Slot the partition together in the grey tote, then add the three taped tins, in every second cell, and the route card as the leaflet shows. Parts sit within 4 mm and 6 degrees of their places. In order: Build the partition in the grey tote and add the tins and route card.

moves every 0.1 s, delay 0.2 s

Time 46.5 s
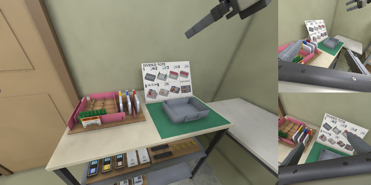C530 R546491338465550579572460557110e617507269 L431524285573507568567506426110e399589228 E479530

hold
R500498500 L500498500
R500491500e500491500 L500491500e500491500
R500483500e500483500 L500483500e501483499
R500477500e500477500 L500477500e500477500
R500473500e499474499 L500474500e497475502
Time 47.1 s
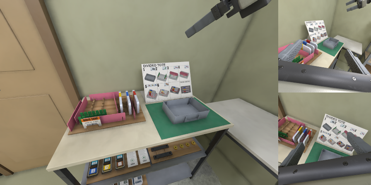C530 R546491338465550579572460557110e617508269 L431524285573507568567506426110e398590228 E479530

R500474500e499475499 L500474500e497475502
R500478500e500478499 L500477500e499478500
R500479500e500479500 L500479500e500479500
R500479500e500479500 L500480500e500480500
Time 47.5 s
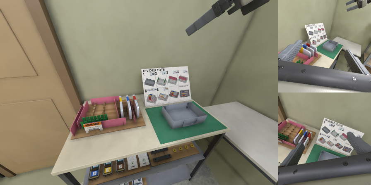C530 R546490338465550579572460557110e617507269 L431522285573507568567506426110e398589229 E479530

R500481500e500480500 L500480500e501480500
R500485500e502484502 L500485500e504484497
R500492500e502492503 L500493500e505491497
Re501498501 L500498500
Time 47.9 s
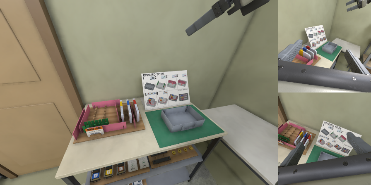C530 R546490338465550579572460557110e617507268 L431523285573507568567506426110e398589229 E479530

hold
L500499500
hold
hold
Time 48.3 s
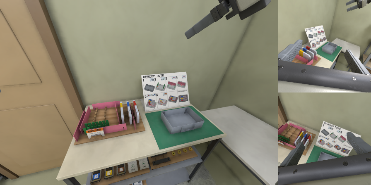C530 R545491338465550579572460557110e617507269 L431524285573507568567506426110e399589228 E479530

B499500496
B498500488
B497500478
R501500499 B496500468
L501500500 B494500458
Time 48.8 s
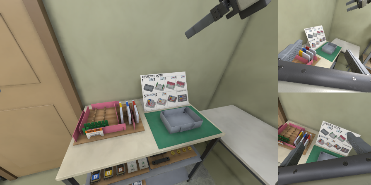C530 R545491338465550579572460557110e617507269 L431524285573507568567506426110e399589228 E479530

R501500500 L501500500 B493500450
B492501442
R501500500 B491501436
B490501430
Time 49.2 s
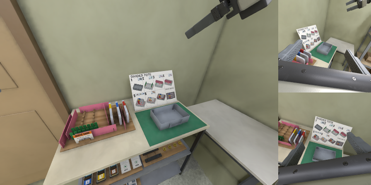C530 R546491337465550579572460557110e617507269 L431524285573507568567506426110e399589228 E479530

R501499499 L501499500 B490500425
B490501422
B489501420
B489501419
